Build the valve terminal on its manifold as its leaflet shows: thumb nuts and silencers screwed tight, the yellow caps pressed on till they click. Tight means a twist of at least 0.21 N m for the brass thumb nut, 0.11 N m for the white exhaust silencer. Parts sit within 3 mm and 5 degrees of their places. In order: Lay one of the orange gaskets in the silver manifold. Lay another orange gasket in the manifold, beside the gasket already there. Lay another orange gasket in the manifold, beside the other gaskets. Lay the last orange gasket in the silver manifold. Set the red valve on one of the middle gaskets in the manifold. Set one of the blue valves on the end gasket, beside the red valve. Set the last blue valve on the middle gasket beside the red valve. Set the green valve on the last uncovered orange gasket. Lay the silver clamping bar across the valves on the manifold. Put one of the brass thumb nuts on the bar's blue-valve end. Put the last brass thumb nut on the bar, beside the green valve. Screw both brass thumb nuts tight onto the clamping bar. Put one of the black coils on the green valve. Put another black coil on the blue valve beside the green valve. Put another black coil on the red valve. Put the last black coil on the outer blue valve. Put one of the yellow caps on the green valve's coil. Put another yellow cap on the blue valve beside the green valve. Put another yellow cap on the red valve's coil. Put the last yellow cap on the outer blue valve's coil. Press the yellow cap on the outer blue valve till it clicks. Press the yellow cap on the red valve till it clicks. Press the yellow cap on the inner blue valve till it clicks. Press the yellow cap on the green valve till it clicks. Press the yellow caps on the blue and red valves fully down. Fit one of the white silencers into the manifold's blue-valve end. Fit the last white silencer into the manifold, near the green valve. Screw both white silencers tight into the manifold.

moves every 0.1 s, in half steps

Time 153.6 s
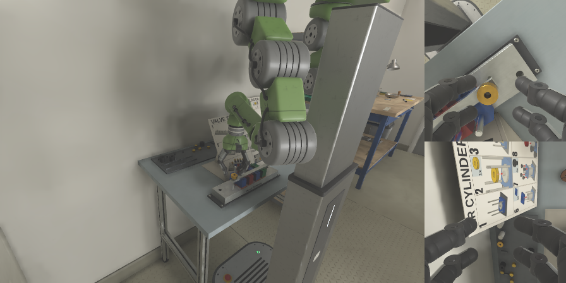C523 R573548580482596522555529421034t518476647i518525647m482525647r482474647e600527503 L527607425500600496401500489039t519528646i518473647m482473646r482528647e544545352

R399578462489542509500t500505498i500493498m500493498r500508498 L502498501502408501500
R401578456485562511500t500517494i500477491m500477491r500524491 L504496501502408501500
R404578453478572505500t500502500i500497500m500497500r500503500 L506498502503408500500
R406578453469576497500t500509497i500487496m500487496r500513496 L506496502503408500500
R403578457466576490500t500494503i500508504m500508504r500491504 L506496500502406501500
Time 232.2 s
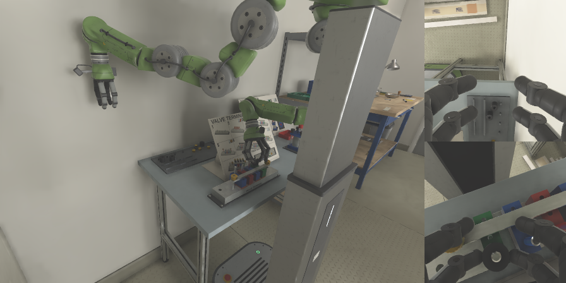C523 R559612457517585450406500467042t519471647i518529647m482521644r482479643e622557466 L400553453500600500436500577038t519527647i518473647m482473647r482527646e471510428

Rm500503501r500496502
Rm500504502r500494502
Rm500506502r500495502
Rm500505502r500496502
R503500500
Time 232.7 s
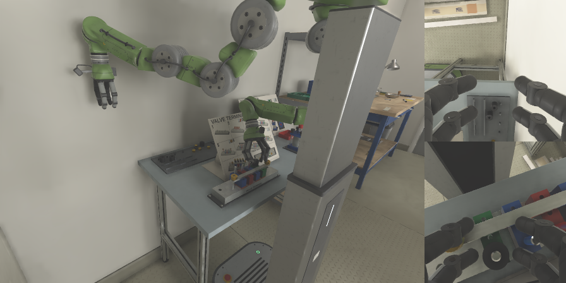C523 R559612458517585450406500467042t519471647i518529647m482528646r482472647e622557466 L400553453500600500436500577038t519527647i518473647m482473647r482527646e471510428

hold
hold
R504472511506500502500 L518520513497504503500
R506444524514500509500 L533546525495508506500
R510428547532500521500 L547568537492510509500
R513420571550500531500 L557580548493514512500
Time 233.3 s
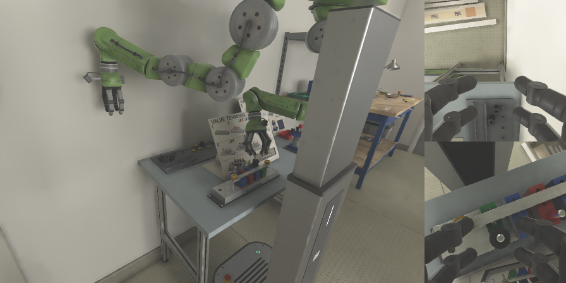C523 R559602464510592461406496467042t519471647i518529647m482528647r482472647e626553464 L406563458496600496440500580038t519527647i518473647m482473647r482527646e478519430

R514416582559502536500 L563588553493516512500
R513414587558502533500e557494485 L563592553493514512500e534540510
R511416590549504525500 L561594551491514514500
R507418595538504516500 L563596553493516515500
R502422598529504512500 L561596551494516513500
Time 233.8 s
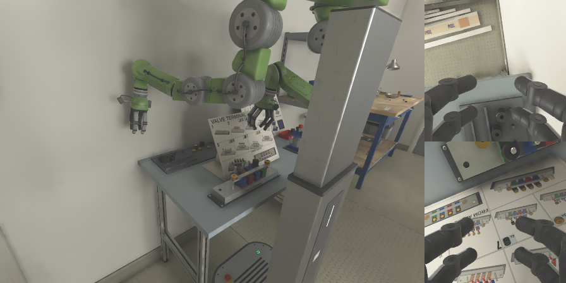C523 R561579490483598507407486465042t519471647i518529647m482528647r482472647e637548458 L422589473483598490452501588038t519527647i518473647m482473647r482527646e495535434

R495428600526504509500 L560594550494516513500
R484436604522502505500 L560594550496516515500
R474444609516502503500 L558588549497514513500
R462458611510502501500 L548572540497512510500
R452472614505502497500e448494537 L535554530498510509500e523542504
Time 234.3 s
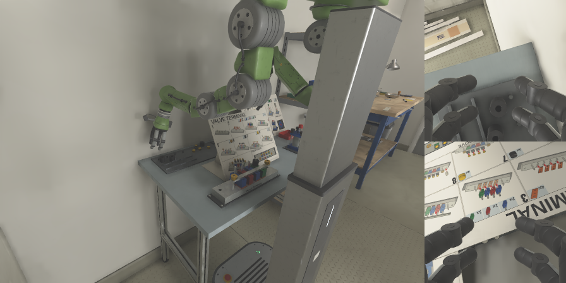C523 R556564516478595522407487465042t519471647i518529647m482528647r482472647e616545462 L436611485471595488463501593038t519527647i518473647m482473647r482527646e506547436

R450486615501500496500e412478583 L521530515e511528499
R459494617495500493500 Le504508498
R491498620495500496500
R526506618495500496500
R558508608495500493500
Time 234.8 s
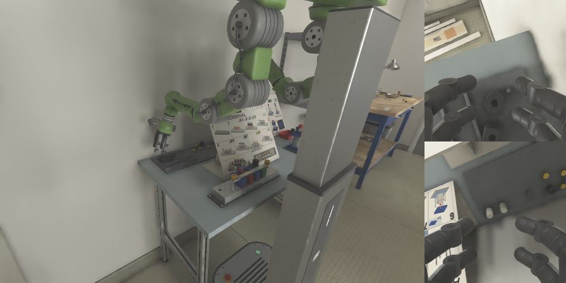C523 R550563551484597518407491466042t519471647i518529647m482528647r482472647e598539484 L439617488468594488466500594038t519527647i518473647m482473647r482527646e508551436

R581508597492500491500
R594510587492500491500
R601512579494502492500
R602512575492502491500
R594510571489500488500
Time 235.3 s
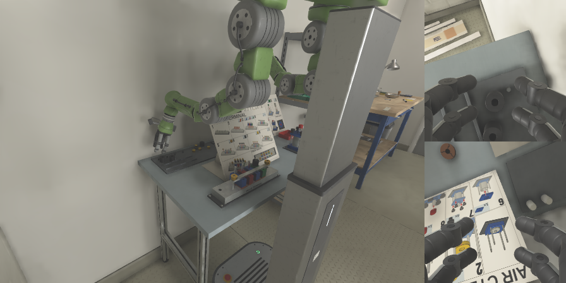C523 R575567575492599509406495467042t519471647i518529647m482528647r482472647e599533500 L440617488468594488466500594038t519527647i518473647m482473647r482527646e508551436

R579508558487500487500
R561506543489500488500
R535502524494500492500
hold
hold
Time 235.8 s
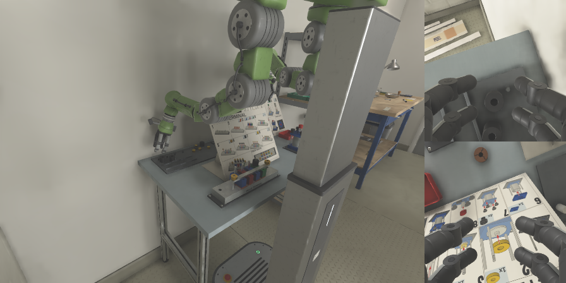C523 R588568585500600499406499467042t519471647i518529647m482528647r482472647e600526512 L440617489468594488466500594038t519527647i518473647m482473647r482527646e508551436

hold
hold
hold
R498500499 L498500499
R497498497
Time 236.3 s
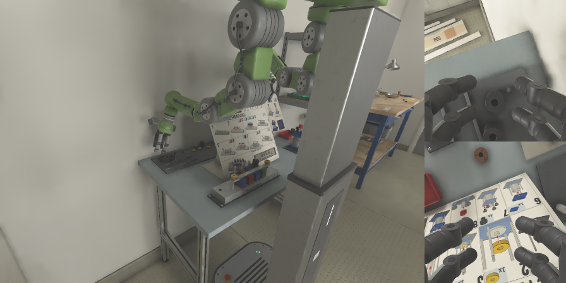C523 R588568585500600500406500467042t519471647i518529647m482528647r482472647e600527512 L440617488468594488466500594038t519527647i518473647m482473647r482527646e508551436

L500498497
hold
hold
hold
L500520497
L500542497
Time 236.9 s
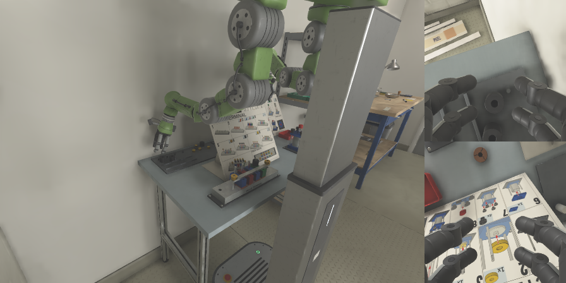C523 R588568585500600500406500467042t519471647i518529647m482528647r482472647e600527511 L439619488468594488466500594038t519527647i518473647m482473647r482527646e508551436

L500548497
L498542499
L501534498
L501522498
L503512497
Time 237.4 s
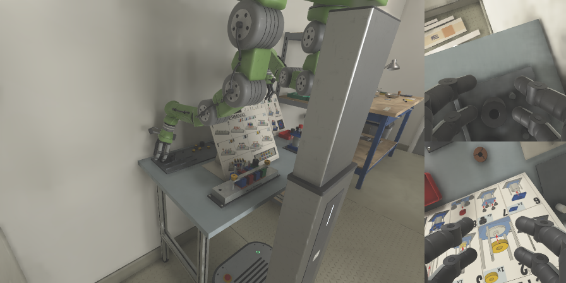C523 R587568585500600500406500467042t519471647i518529647m482528647r482472647e600527511 L439629488468594488466501594038t519527647i518473647m482473647r482527646e507553437

hold
hold
Lt500497500i500503500m500503500r500497500
L500498497t500495500i500505500m500505500r500495500
Lt500495500m500505500
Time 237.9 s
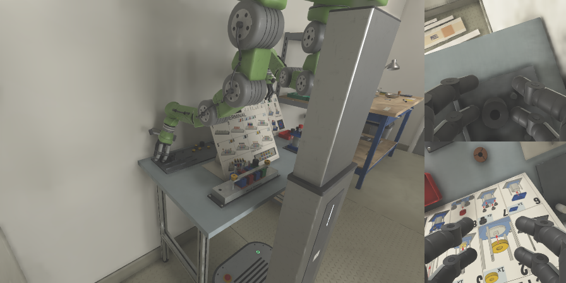C523 R587568585500600500406500467042t519471647i518529647m482528647r482472647e600527511 L439630488468594488466500594032t519524647i518476647m482476647r482524646e507553437

Lt500495500i500505500m500505500r500495500
Lt500495500i500505500m500505500r500495500
Lt500498500i500502500m500502500r500498500
Lt500495498i500507497m500508497r500492497
Lt500492496i500513495m500515494r500485494
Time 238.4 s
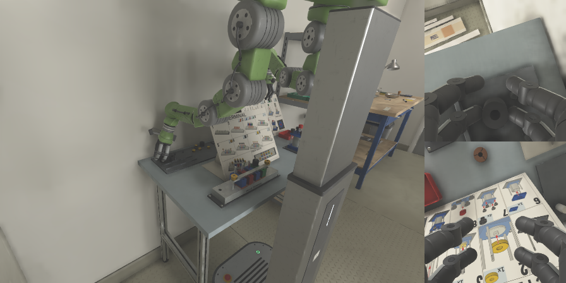C523 R588568585500600500406500467042t519471647i518529647m482528647r482472647e600527511 L439630488468594488466500594018t519517646i518483645m482480646r482521646e507553437

Lt500489496i500516494m500518493r500482493
Lt500492497m500519493r500482493
L501492498
L505470497t500509504i500488506m500501501r500498501
L514446496i500487506m500501501
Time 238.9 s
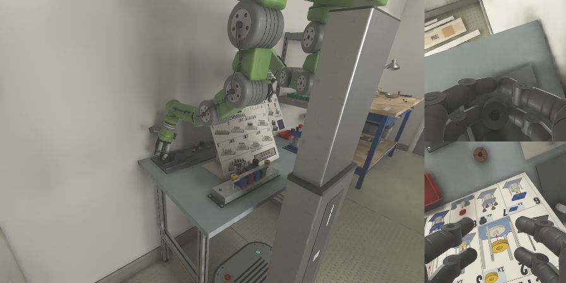C523 R587568585500600500406500467042t519471647i518529647m482528647r482472647e600527511 L440626488468594488466500594006t519513645i518490644m482480647r482521647e507553436

L532422493m500502500r500497501
L552402491r500496500
L561392489i500498500m500504499r500495499
L564388489m500505499
L568388487r500494499
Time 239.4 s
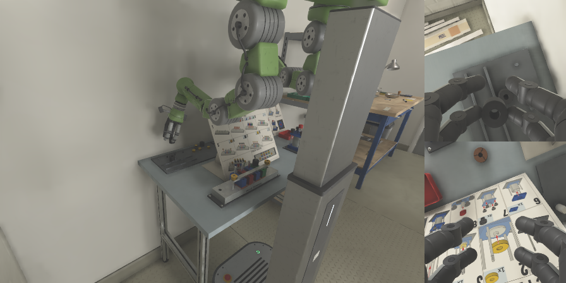C523 R588568585500600500406500467042t519471647i518529647m482528647r482472647e600527511 L455598486467594490467499594020t519518647i518482647m482479648r482520648e516549429

L571392484502498501500m500506499
L576400475512496510500m500506498r500494498
L585410461523496519500m500507498r500493498
L593426445529494524500r500493497
L600446430530490523500m500508497
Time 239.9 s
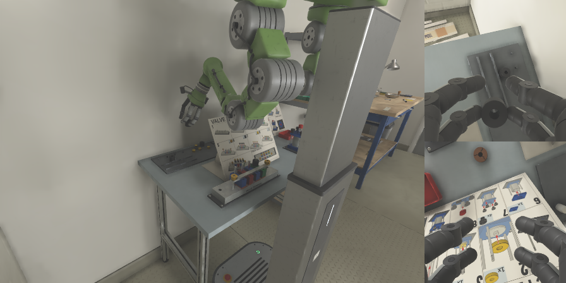C523 R588568585500600500406500467042t519471647i518529647m482528647r482472647e600527512 L478573477453588506466475591020t519518647i518482647m482479648r482520647e530547409

L601474420530488520500r500493497
L600500414527486517500m500509497r500492497
L596520419524486512500
L594534428518486507500m500509497
L594550438507486498500r500491497
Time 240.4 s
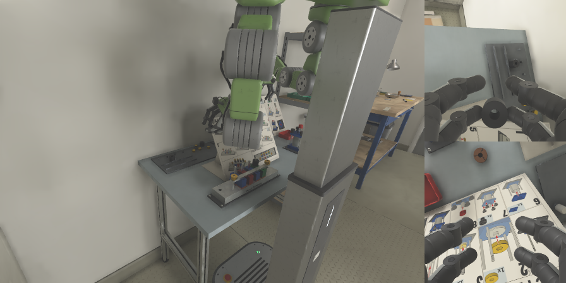C523 R588568585500600500406500467042t519471647i518529647m482528647r482472647e600527512 L505576456440578519460451578020t519518647i518482647m482480647r482520647e524546373

L596566450495488488500m500510497
L599572466481486476500r500490497
L605572478470486467500m500511496
Re500498500 L609568492466486463500e542524569
L607560503464486465500e548516574
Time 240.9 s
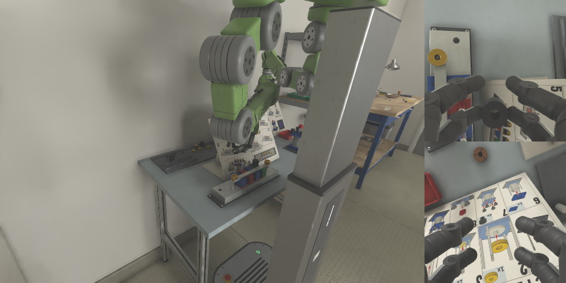C523 R587568585500600500406500467042t519471647i518529647m482528647r482472647e600526512 L533596449460591494442480579020t519518647i518482647m482480647r482520647e518547385

L590548510470488470500m500512496r500489497
L569534511477492475500
L540518508487496484500r500488496
L514504502495498493500m500512496
hold
